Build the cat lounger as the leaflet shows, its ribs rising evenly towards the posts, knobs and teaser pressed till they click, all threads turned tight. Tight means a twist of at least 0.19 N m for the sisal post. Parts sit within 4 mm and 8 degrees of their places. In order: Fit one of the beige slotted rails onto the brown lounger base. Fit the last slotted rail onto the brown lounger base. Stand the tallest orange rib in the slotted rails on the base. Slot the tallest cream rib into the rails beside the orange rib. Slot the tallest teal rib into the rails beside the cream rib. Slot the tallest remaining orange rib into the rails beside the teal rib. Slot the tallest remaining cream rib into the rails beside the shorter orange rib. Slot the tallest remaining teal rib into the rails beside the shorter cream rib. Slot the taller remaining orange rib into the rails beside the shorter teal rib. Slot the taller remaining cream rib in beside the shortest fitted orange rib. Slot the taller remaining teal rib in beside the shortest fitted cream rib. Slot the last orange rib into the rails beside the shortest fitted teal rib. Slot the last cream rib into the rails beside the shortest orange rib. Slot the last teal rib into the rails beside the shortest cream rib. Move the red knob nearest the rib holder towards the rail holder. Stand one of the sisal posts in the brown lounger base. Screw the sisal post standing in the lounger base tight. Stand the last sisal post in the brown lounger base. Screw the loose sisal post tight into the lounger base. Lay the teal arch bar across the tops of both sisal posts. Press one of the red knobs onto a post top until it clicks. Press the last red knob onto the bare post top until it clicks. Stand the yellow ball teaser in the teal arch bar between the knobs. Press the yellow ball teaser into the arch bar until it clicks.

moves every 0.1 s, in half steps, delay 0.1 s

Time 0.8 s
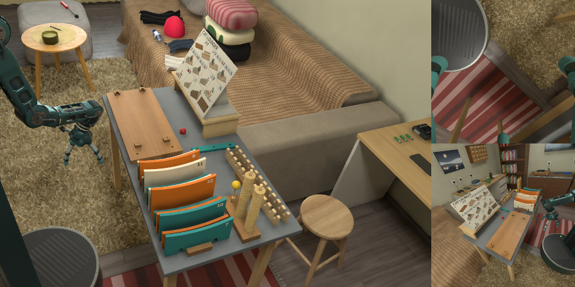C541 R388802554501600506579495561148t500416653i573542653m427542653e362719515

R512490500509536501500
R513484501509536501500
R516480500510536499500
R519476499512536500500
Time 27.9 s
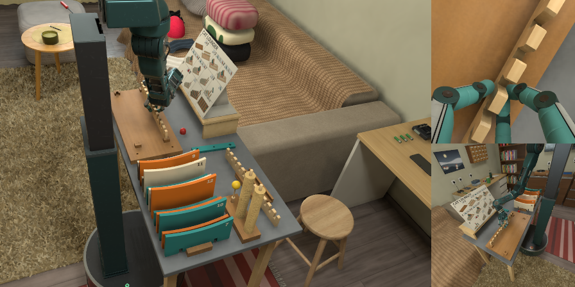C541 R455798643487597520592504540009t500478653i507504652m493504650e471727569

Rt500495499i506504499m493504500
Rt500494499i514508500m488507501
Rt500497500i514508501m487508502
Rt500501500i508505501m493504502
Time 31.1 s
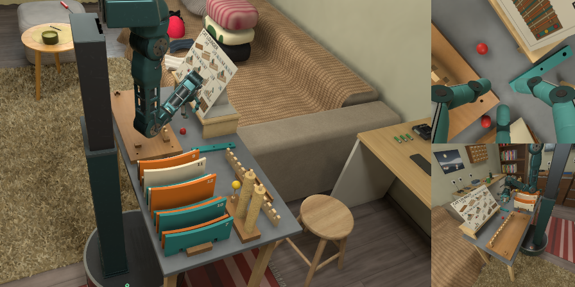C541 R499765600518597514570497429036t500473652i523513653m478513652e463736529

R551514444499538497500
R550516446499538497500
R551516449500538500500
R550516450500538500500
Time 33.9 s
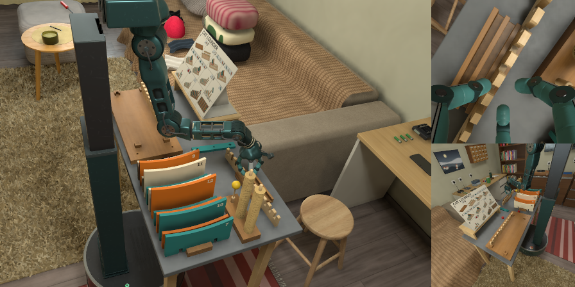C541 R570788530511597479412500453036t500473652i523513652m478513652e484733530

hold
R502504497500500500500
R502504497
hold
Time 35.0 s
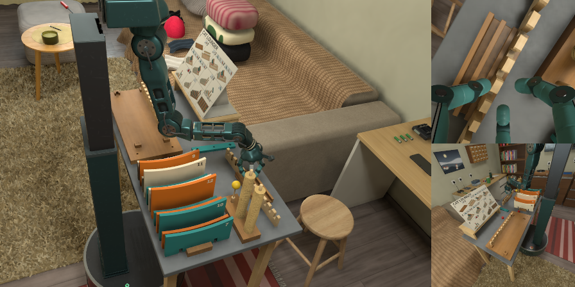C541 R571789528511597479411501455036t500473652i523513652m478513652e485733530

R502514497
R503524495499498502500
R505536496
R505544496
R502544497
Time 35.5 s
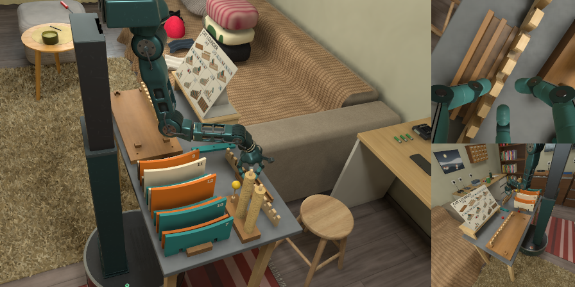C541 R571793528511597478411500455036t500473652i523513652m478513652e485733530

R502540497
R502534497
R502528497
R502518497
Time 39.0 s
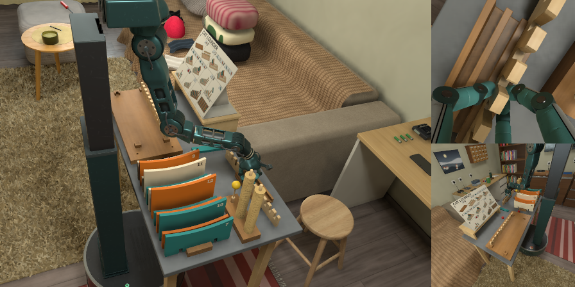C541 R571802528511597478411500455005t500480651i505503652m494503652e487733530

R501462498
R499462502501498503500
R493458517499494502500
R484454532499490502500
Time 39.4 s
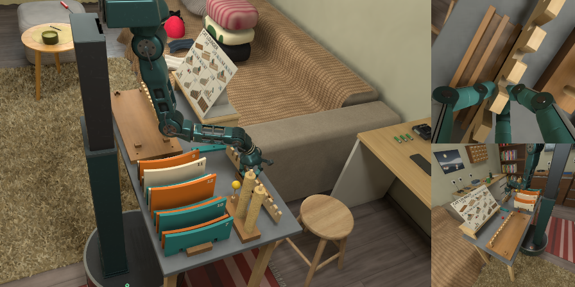C541 R571794529511597479411500454005t500480651i505503652m494503652e485733530

R471446553499484502500
R461438567499480502500
R452438574499478502500
R448442574498476503500
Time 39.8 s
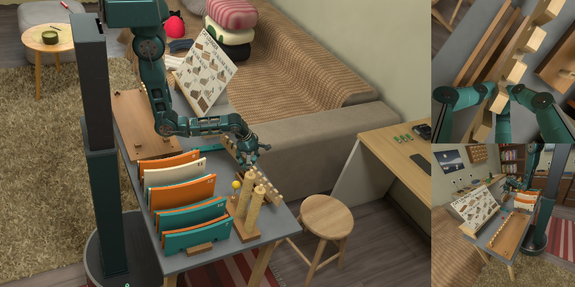C541 R565782539513597479416500445005t500480651i505503652m494503652e480734532

R445446574496474502500
R440448574497474501500
R434452573497474501500
R427458569499472502500
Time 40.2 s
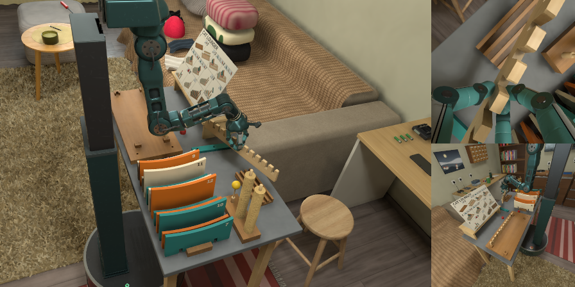C541 R554770555517596479427498432005t500480651i505503652m494503652e473735533

R422464566497472501500
R420468562497470501500
R414474559497470501500
R410478554497468501500
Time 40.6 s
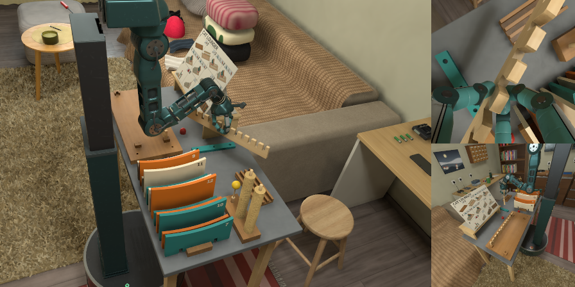C541 R538761570522596481442497419005t500480651i505503652m494503652e466736532

R404482548498468499500
R403486543498468499500
R399490538497468501500
R398490535496466502500
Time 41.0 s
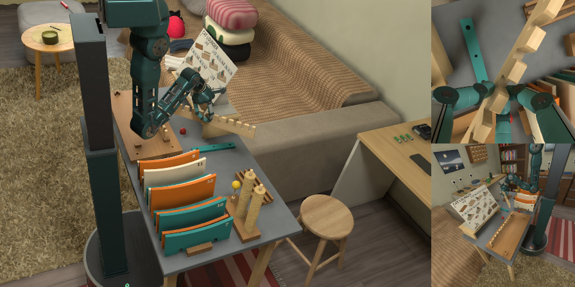C541 R518757582528595484461496408005t500480651i505503652m494503652e460735525

R396492532496466502500
R395494529499464502500
R393496525498462503500
R392498522498462503500
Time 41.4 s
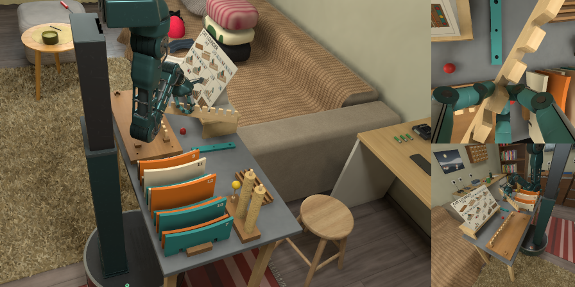C541 R496754590531594489484494401005t500480651i505503652m494503652e461735519

R396500520498460503500
R400502520498460503500
R406504519497460505500
R411506517497460505500
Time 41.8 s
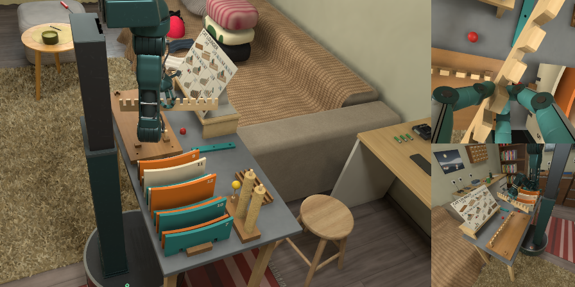C541 R474753594532594496511492401005t500480651i505503652m494503652e466735519

R419508515497460505500
R424510515497460505500
R431510515497460505500
R437512516500460504500
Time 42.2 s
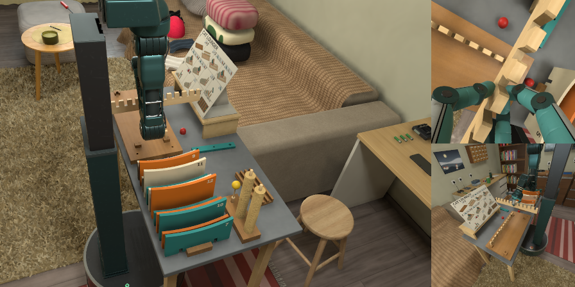C541 R457753599530595502538490408005t500480651i505503652m494503652e468735524

R442514517500460504500
R446516517500462504500
R453518517500462504500
R459520518500462504500
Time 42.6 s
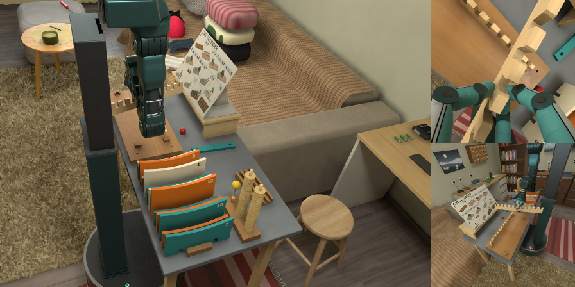C541 R445755603527596509563490423005t500480651i505503652m494503652e467736528

R463520520500460507500
R466520519500460507500
R470522519501462505500
R472524521500462504500
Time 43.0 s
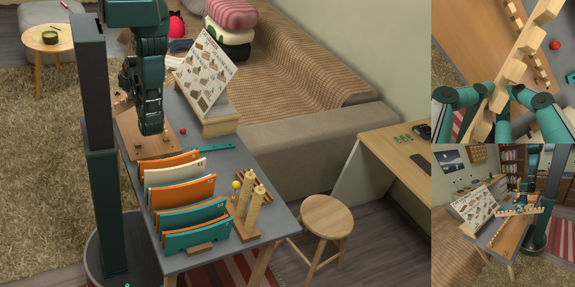C541 R436759608520597516582492443005t500480651i505503652m494503652e466736530

R473526522500462504500
R477528524501460503500
R480530523502460504500
R481530524501462505500
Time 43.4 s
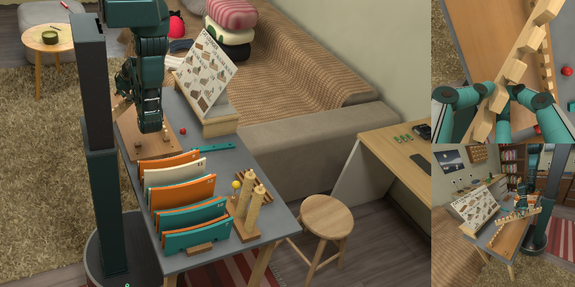C541 R430764613513597520595494468005t500480651i505503652m494503652e464736534

R484532523501462505500
R486532524500462504500
R488536525501460503500
R491538527502460504500
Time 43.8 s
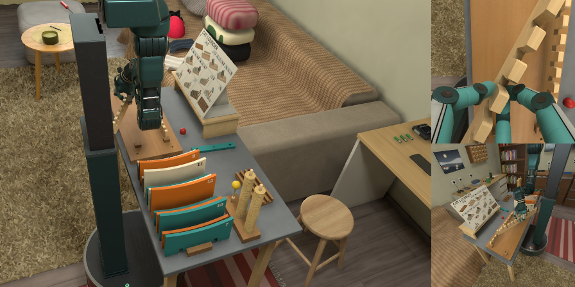C541 R426771619504597523600497495005t500480651i505503652m494503652e463735539

R493544528502462504500
R494548526501462503500
R495552525501464503500
R497556521501468503500
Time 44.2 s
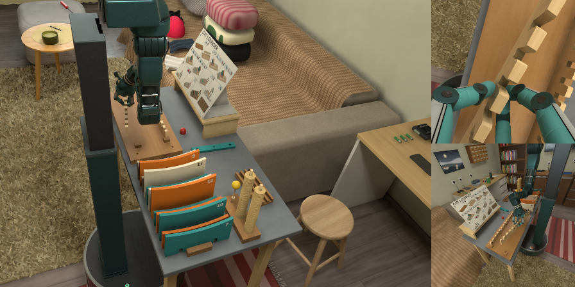C541 R424779625495597523597499523005t500480651i505503652m494503652e461734546

R499552513501478503500
R500540507501488503500
R502522501
R502508497500498500500
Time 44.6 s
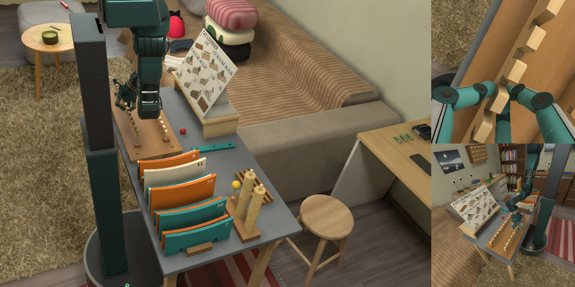C541 R423790629490597522592501539005t500480651i505503652m494503652e461733552

hold
hold
hold
hold
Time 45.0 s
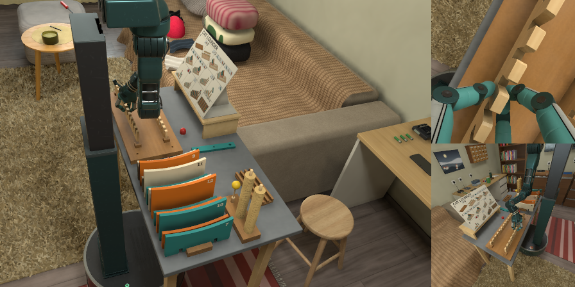C541 R423791629489597522592501540005t500480651i505503652m494503652e461733553

R502498497
hold
hold
hold
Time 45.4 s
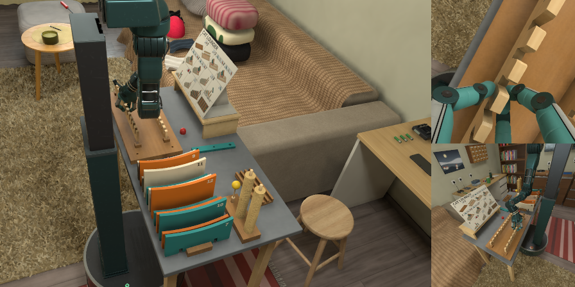C541 R423791630490597522592501540005t500480651i505503652m494503652e461733553

R501502498504502500500
R501504498506502501500
R502508497506502501500
R502508497
R503508495
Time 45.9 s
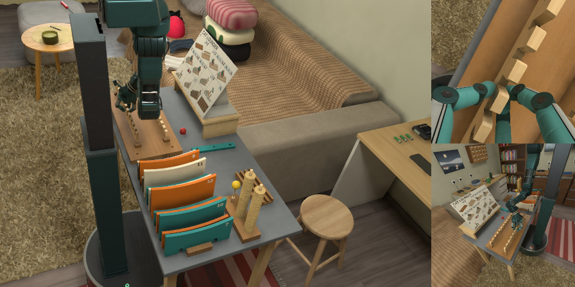C541 R423791630489596525592500539005t500480651i505503652m494503652e461733551

R501506494
R502504492
R502504492
R503504495
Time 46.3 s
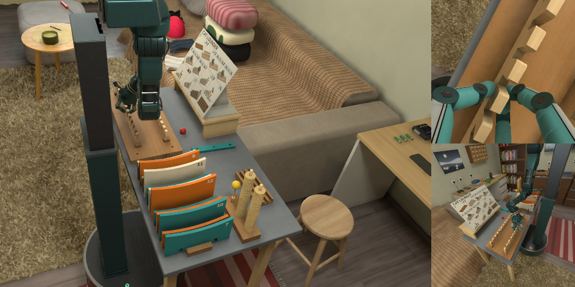C541 R423793630489596525592500539005t500480651i505503652m494503652e461733551

R502508497498500499500
R501510498
R501514498498500499500
R501516498
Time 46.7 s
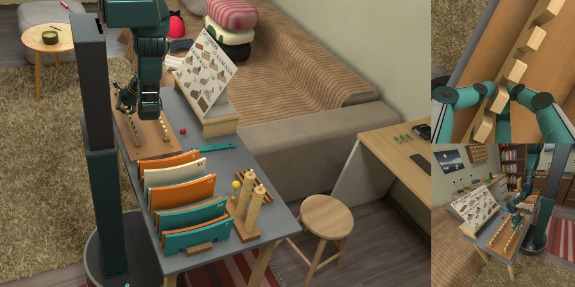C541 R423794629490596525592500539005t500480651i505503652m494503652e461733551

R500518496
R500512496
hold
R502500497
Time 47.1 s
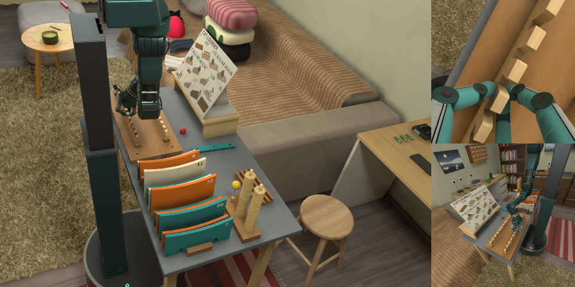C541 R423797630490596524592500539005t500480651i505503652m494503652e461733552

hold
R502502497t500515493i480489485m519489486
Rt500505498i493496496m507496496
Rt500499500i501500500m499500500
Rt500499500
Rt500499500i501501500m499501500
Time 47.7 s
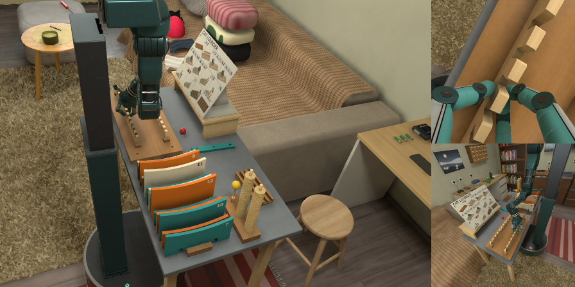C541 R423797630490596524592500539008t500478652i507504653m493504653e461733552

Rt500498499i502501499m499501499
Rt500495500i506504500m494503500
Rt500492501i514508500m487507500
Rt500495501
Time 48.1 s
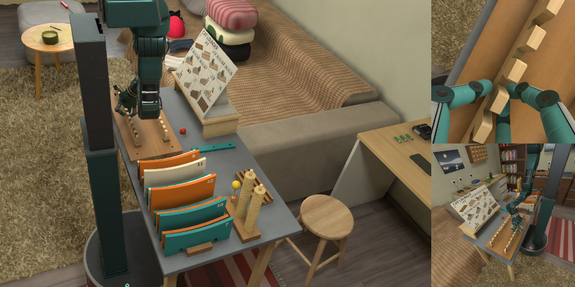C541 R423798630490596524592500539017t500474652i511506652m489506652e461733552

Rt500499500i507504500
Rt500502500m497502500
R499496495t500503500
R496488495t500504500
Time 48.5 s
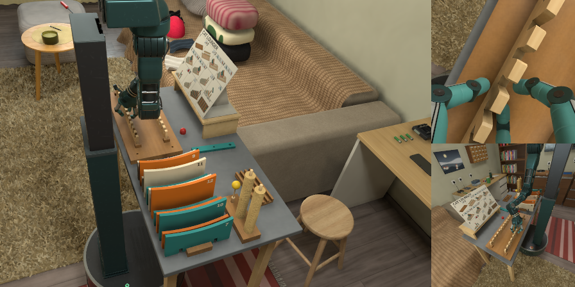C541 R423798630490596524592500539033t500472652i520512652m480512652e461733552

R496470495t500504500
R500452496
R502448497
R506452497497500501500t500499500i502501500m498501500
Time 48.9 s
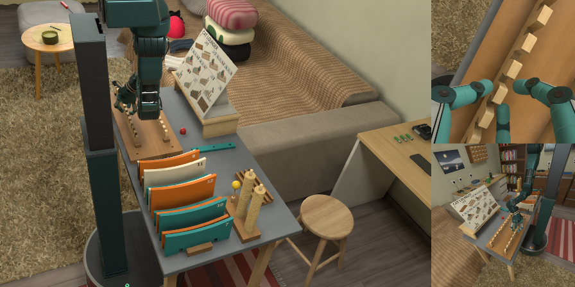C541 R423790629490596525592499539030t500476652i520512652m480512652e461733551

R520454493494502499500t500498500
R537452489490506497500
R555450486485510494500
R563450484482512492500
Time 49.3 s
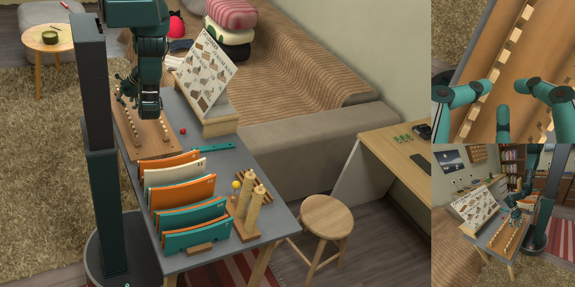C541 R427780628492598520593500537034t500475652i522513652m478513652e461733552

R556462487483510493500
R541478489489508496500
R520490493495504497500
hold
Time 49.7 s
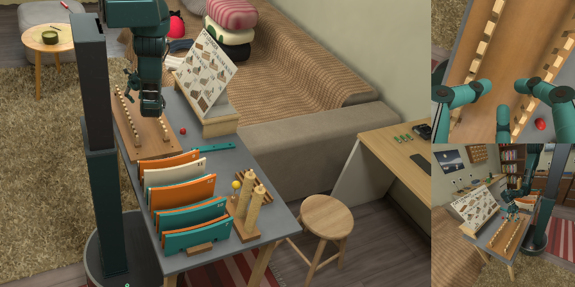C541 R438773626497599511595500530034t500474652i522513652m478513652e463732555

R502502497498500499500
R502502497
hold
hold
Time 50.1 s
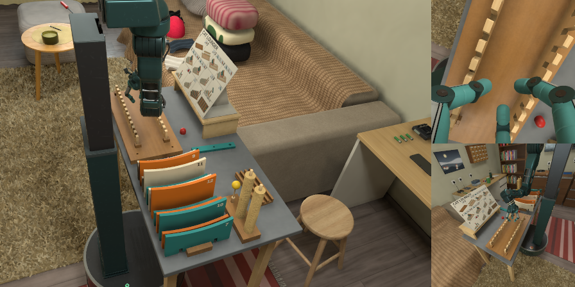C541 R438773626498599510595499530034t500474652i522513652m478513652e463732555

R502492497e492474546
R502476497e492458546
R500458496e492444546
R500450496e491440548
R502450497e492440549
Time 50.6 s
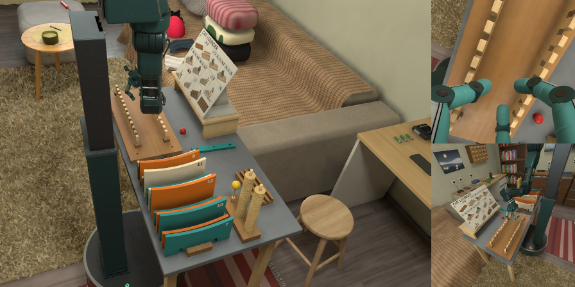C541 R438768626498599510595499530034t500474652i522513652m478513652e463728555

R502454497e492440549
R502466497e492440546
R502482497e493452544
hold
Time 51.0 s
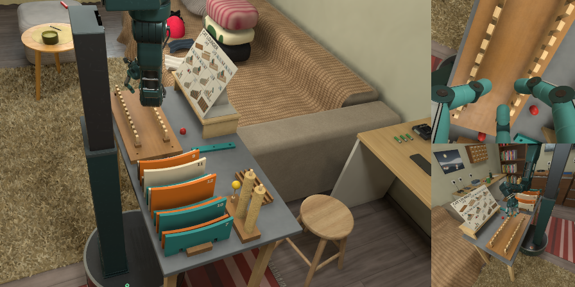C541 R438758626498599510595499530034t500474652i522513652m478513652e463718555

R502502497
hold
hold
hold
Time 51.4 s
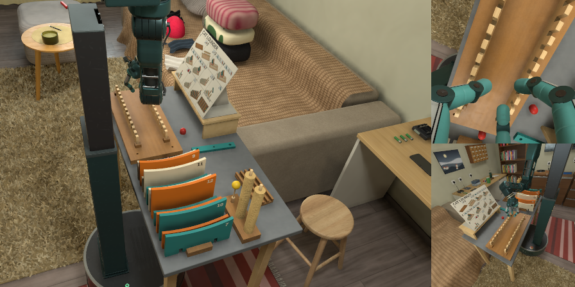C541 R438757626498599510595499530034t500474652i522513652m478513652e463717555

B495500500
B486500500
B474500500
B462500500
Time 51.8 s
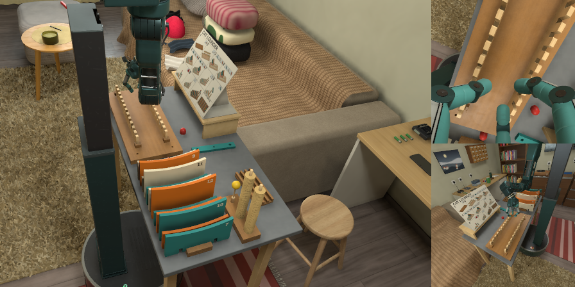C541 R435757625497599510595500530034t500474652i522513652m478513652e461717554

B451500500
B442500500
B436500500
B433500500
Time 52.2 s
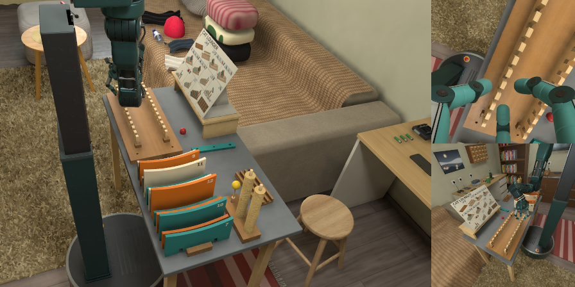C541 R415757618498599510595499530034t500474652i522513652m478513652e443717548

B432500500
B432500500
B435500500
B440500501
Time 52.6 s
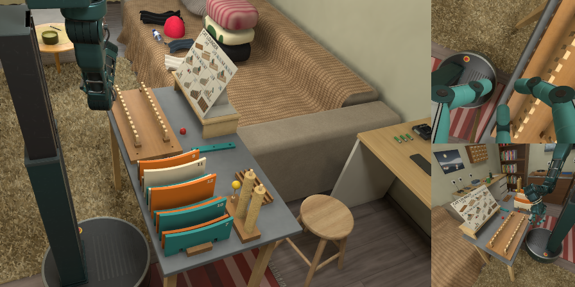C541 R388757608498599510595499530034t500474652i522513652m478513652e417717539

B448500501
B458500500
B469500500
B481500500
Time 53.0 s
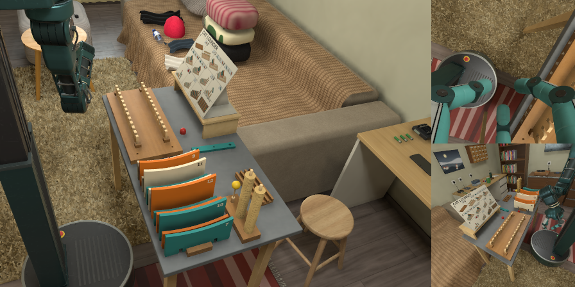C541 R368757601498599510595499530034t500474652i522513652m478513652e396717531

B493500499
B500500493
B501500485
B500500474
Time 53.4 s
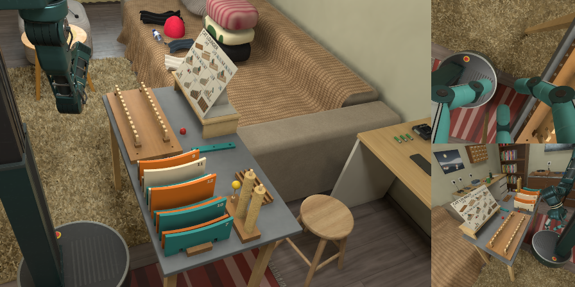C541 R367757601498599510596499529034t500474652i522513652m478513652e392717530

B500500464
B500500454
R503502495 B500500446
B500500439
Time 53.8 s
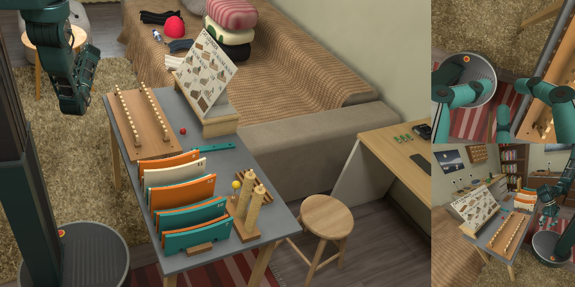C541 R378757601499599510598499519034t500474652i522513652m478513652e395717528

B500500431
B500500424
R488504500 B500500420
B500500418
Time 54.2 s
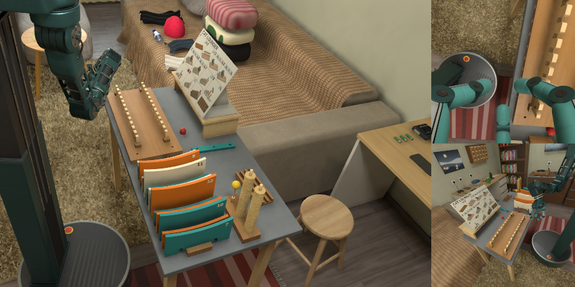C541 R401757598500599510600500499034t500474652i522513652m478513652e400717524

B500500415
B500500410
B500500412
B501500415
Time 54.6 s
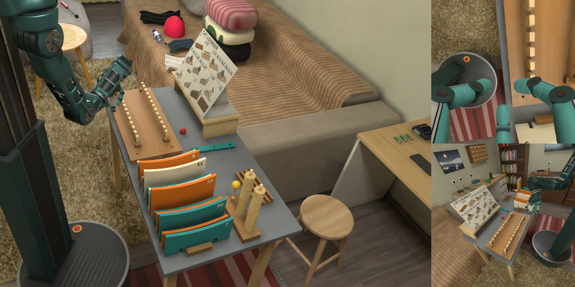C541 R418756587505599510597498475034t500474652i522513652m478513652e406716519

B501500418
B500500423
B499500427
R490500497 B499500434
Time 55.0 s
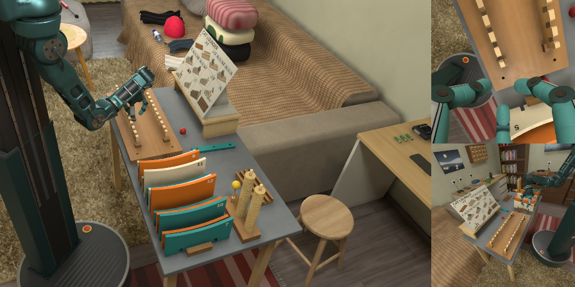C541 R442758577505600508589499454034t500474652i522513652m478513652e413715514

B499500441
B500501449
B500501456
R503506506 B500501466
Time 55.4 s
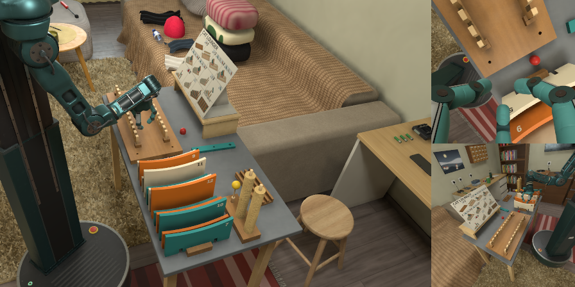C541 R452757563507599508580499440034t500474652i522513652m478513652e414715507

B500501476
B501501486
R499500497 B502501491
B510500484
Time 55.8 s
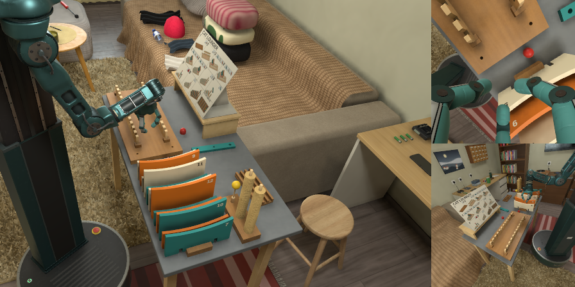C541 R456757559507599507576499435034t500474652i522513652m478513652e414715504

B521500467
R508506498 B532499449
B537498437
R516506493 B538498436
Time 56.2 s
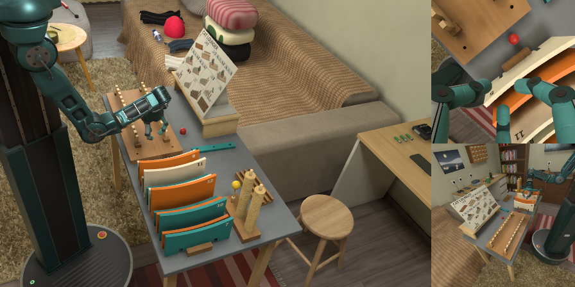C541 R467757545509599506569498428034t500474652i522513652m478513652e421715497

B534498443
B524499458
B511499481
R501500491
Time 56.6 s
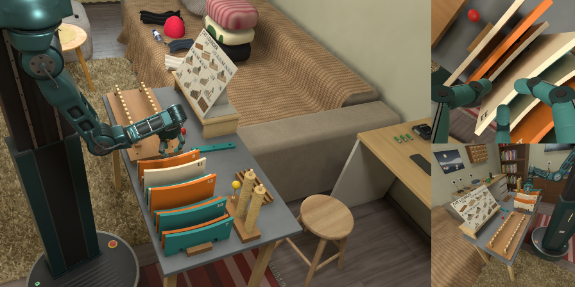C541 R483757524509600505558499419034t500474652i522513652m478513652e431714480

hold
R502502501
hold
hold
